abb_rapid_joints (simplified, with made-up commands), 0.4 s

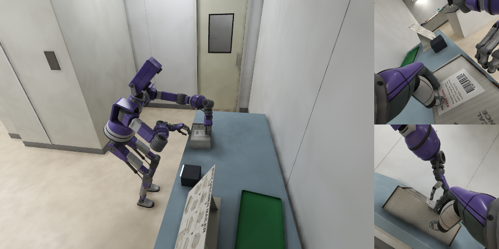R joints 95 28 -109 132 -25 -105 101, 461 -6 73, 67 7 -74, 73 4 68, 24, tips 15 27 125, 21 66 125, 4 66 125, -12 67 121. L joints 103 16 -61 59 91 -74 -48, 618 -1 96, 0 -3 -100, -13 99 -3, 26, tips 16 -26 125, 21 -67 126, 4 -67 125, -13 -68 121. Torso joints 381. Base. Camera 738 -1290 995, -18 82 -54, 98 18 -4
T_ROB_R: MoveAbsJ [95.3,27.5,-109.4,132.5,-24.7,-104.7,100.7], v10, fine, tool0;
T_ROB_R: g_MoveTo 24.2;
T_ROB_R: Set_thumb [15.1,27.1,124.6];
T_ROB_R: Set_index [20.8,66.1,125.3];
T_ROB_R: Set_middle [4.4,66.4,124.7];
T_ROB_R: Set_ring [-12.1,67.1,121.4];
T_ROB_L: MoveAbsJ [102.7,16.2,-60.7,58.9,91.0,-74.2,-48.0], v10, fine, tool0;
T_ROB_L: g_MoveTo 25.7;
T_ROB_L: Set_thumb [16.2,-26.5,124.6];
T_ROB_L: Set_index [21.0,-67.4,125.6];
T_ROB_L: Set_middle [3.6,-67.0,125.3];
T_ROB_L: Set_ring [-12.9,-68.2,121.4];
Set_torso [381.4];
Set_base [0.0,0.0,0.0];

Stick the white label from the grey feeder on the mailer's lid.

T_ROB_R: MoveAbsJ [94.0,27.2,-112.1,127.9,-29.2,-102.5,103.9], v50, fine, tool0;
T_ROB_R: g_MoveTo 24.5;
T_ROB_R: Set_thumb [14.9,26.2,124.6];
T_ROB_L: MoveAbsJ [102.0,15.8,-60.8,57.7,90.8,-73.6,-49.3], v20, fine, tool0;
T_ROB_L: g_MoveTo 26.5;
T_ROB_L: Set_thumb [13.9,-25.7,124.5];
T_ROB_L: Set_index [21.3,-67.4,125.1];
T_ROB_L: Set_middle [3.7,-66.4,124.8];
Set_base [-0.1,0.0,0.0];
